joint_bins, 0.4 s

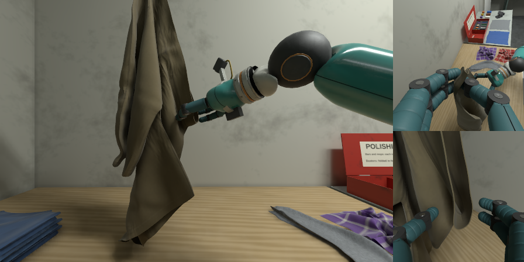R joints 65 43 -37 115 38 -51 120, 565 10 1150, 72 65 -25, 69 -71 11, 60, tips 0 -39 145, 12 38 146, -12 38 146. L joints 124 55 -53 50 -62 87 -127, 549 114 1473, 40 -72 -57, -91 -32 -24, 0, tips 0 6 146, 12 -5 146, -12 -5 148. Torso joints 482. Base. Head 0 0. Camera 198 0 1110, 100 0 0, 0 -100 0

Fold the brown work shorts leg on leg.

128 128 128 128 128 128 128 122 128 128 128 128 128 128 128 128 128 128 128 128 128 128 128 128 0 128 128 128 128 128 128 128 128 128 128 128 128 128 128 128
